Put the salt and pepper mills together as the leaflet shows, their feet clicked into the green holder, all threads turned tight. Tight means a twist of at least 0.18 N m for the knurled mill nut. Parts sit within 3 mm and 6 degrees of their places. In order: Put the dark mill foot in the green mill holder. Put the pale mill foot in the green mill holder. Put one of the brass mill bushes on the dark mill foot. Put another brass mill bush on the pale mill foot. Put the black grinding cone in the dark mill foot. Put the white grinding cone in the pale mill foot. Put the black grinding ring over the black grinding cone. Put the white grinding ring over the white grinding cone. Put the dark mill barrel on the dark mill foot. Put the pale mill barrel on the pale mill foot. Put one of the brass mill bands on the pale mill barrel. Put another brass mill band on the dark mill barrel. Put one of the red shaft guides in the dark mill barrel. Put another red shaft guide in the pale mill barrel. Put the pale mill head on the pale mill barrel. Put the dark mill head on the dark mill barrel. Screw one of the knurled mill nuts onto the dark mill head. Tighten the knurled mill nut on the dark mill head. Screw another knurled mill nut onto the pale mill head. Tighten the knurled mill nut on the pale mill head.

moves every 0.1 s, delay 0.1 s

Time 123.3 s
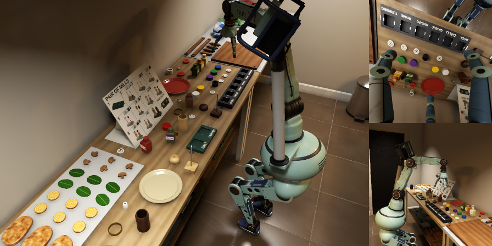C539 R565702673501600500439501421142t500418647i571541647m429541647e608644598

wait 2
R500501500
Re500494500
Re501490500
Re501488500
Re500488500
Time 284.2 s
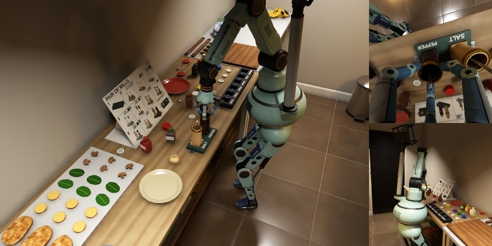C539 R528737565500600500404500473048t500469647i526515646m470517646e575614605

R500503500500510500500
R500503501500503500500
R500503501
R500502500
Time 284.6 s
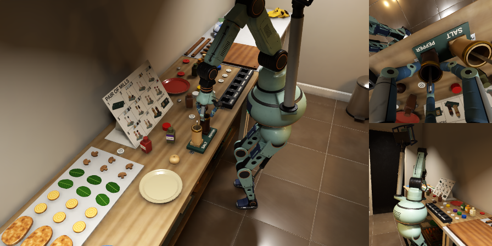C539 R527738565500600500402500482048t500469647i526515646m470517646e575615604

hold
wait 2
R500499500t500505498i493497498m507496498
Rt500501500i499500500m501500500
R500498500t500498500i502501500m498501500
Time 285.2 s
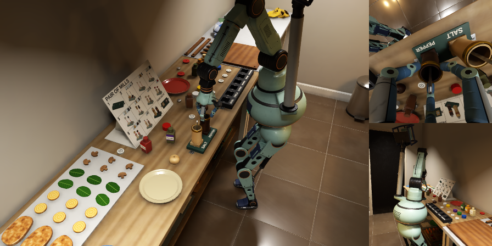C539 R527738565500600500402500482049t500468647i527516646m470518646e575615604

R500495500t500496500i503502500m496502500
R500484501t500488500i510505500m491505500
R500472503t500488500i511506500m491505500
R499465515500501500500t500492500i508504500m495502500
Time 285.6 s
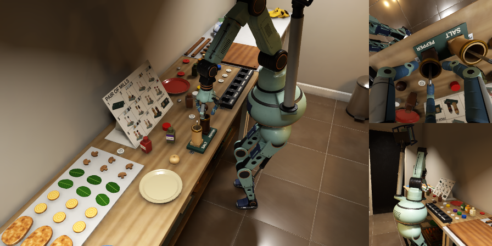C539 R527731566500600500402500482067t500458647i534520647m463522646e578612607

R497464528
R496478541
R494492551m501500500
R493501553
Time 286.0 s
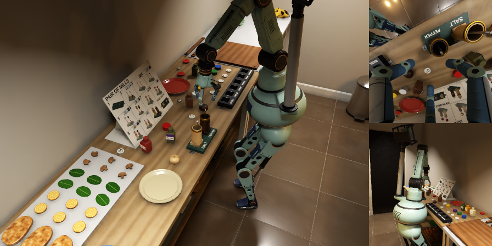C539 R526721583500600500401500483072t500456647i538522647m461522646e585607618

R493505554501501500500
R494506554
R494506555501501500500
R494506555
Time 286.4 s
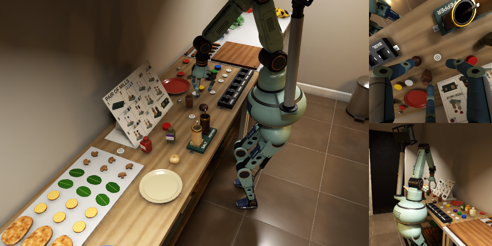C539 R523723606500600500401500484072t500456647i538522647m462522646e587605625

R494506554501501500500
R494506555
R494506555
R494506554
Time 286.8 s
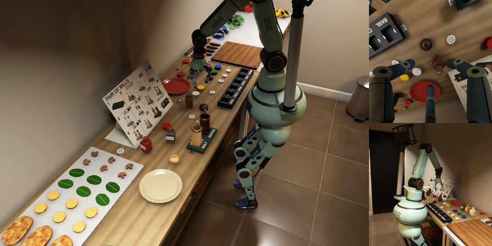C539 R520726630500600500401500485072t500456647i538522647m462522646e585606630

R494506554501501500500
R493506555
R493506555
R494506555501501501500
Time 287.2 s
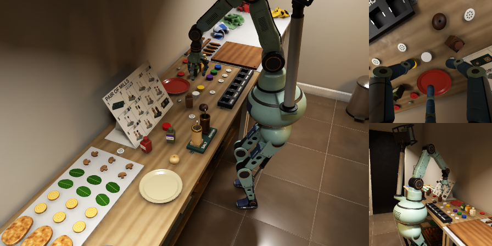C539 R517728654501600499401500486072t500456647i538522647m462522646e580608637

R494506555
R494506555
R494506555501501500500
R494506555
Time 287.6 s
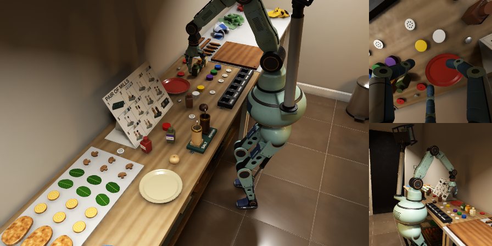C539 R515730678500600499401500487072t500456647i538522647m462522646e574613647

R494506554
R494506555
R494506553501501500500
R494506553
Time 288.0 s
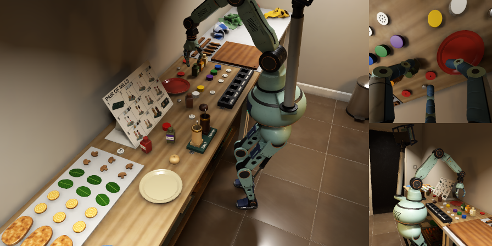C539 R512733702500600499401500488072t500456647i538522647m462522646e568620659

R494506554501501500500
R494506555
R494506553
R494506554
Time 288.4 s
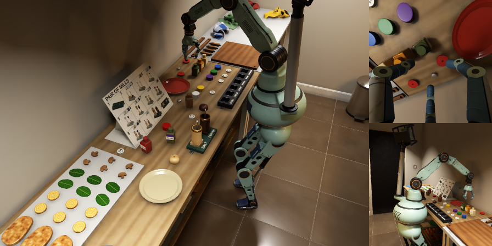C539 R509735726500600500401500489072t500456647i538522647m462522646e564631673

R494506553501501501500
R495506553
R495508552501501500500
R495516549
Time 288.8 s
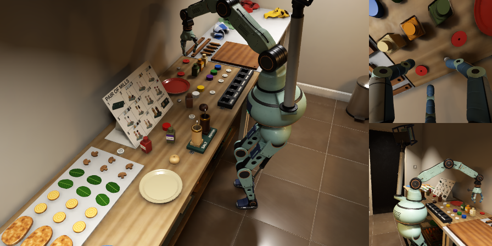C539 R507738749500600500400500490072t500456647i538522647m462522646e560648687

R495524544
R496527528
R498526513501501501500
R499514503
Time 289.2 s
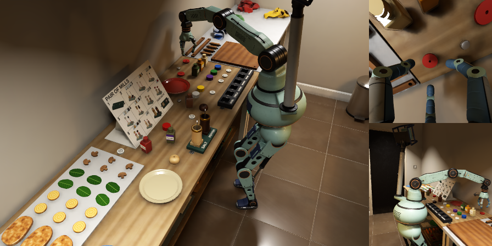C539 R505749762500600500400500491072t500456647i538522647m462522646e559667697

hold
hold
hold
R499510500t500505500i496498500m504498500
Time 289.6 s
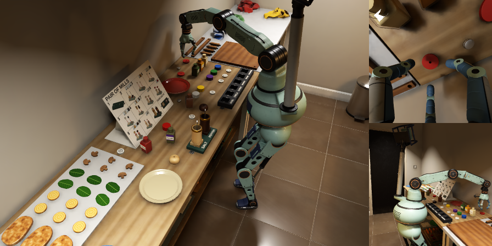C539 R505750762500600500400500491072t500456647i538522647m462522646e559667697

R499520501
R499527501t500505500i496498500m504498500
R500526501t500505500i496498500m504497500
R500521500t500505500i496498500m504497500
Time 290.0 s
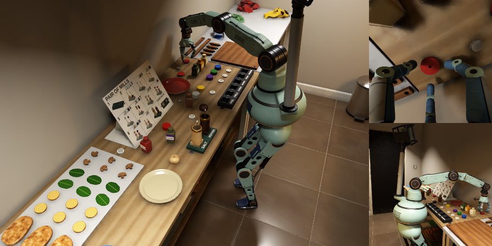C539 R505760763500600500400500491062t500461647i534520647m466520646e558673698

R500515500t500505500i496497500m504497500
R500508500t500505500i496497500m504498500
Rt500505500i496497500m504498500
Rt500505500i495498500m504498500
